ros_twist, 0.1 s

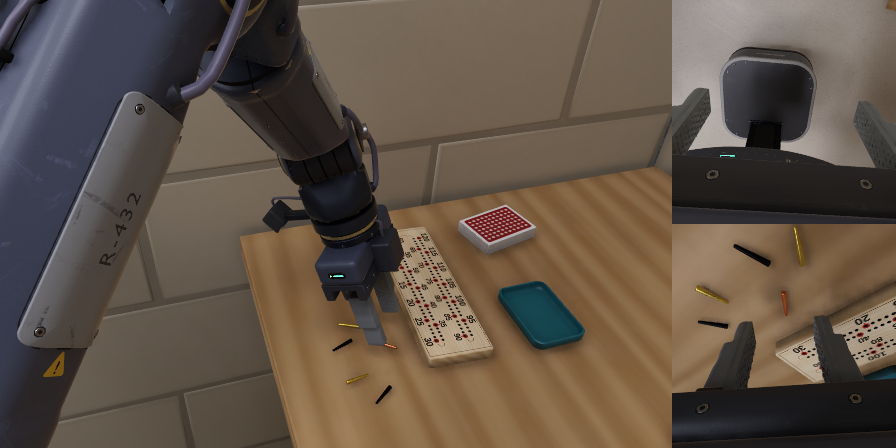R 319 -602 46, -24 -24 -94, 71 -70 0, 44. L 443 -49 292, 0 0 -100, 0 -100 0, 110. Camera -83 -354 532, 72 -34 -60, -41 -91 2

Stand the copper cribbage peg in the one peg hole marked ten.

right_twist: {linear: {x: 0.005, y: 0.001, z: -0.060}, angular: {x: 0.02, y: 0.02, z: 0.04}}
right_gripper: {position: 0.021}
left_twist: {linear: {x: 0.000, y: 0.000, z: 0.000}, angular: {x: 0.00, y: 0.00, z: 0.00}}
left_gripper: {position: 0.110}
